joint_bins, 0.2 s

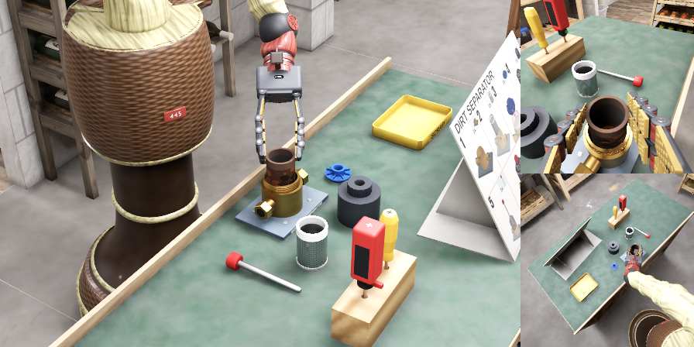R joints -16 -4 74 76 -106 40 -39, 684 8 142, 71 -45 -54, -53 -85 0, 56. Torso joints 248. Camera 1897 -740 1102, -71 41 -58, 52 85 -3

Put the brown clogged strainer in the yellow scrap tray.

127 118 116 139 139 125 113 83 128
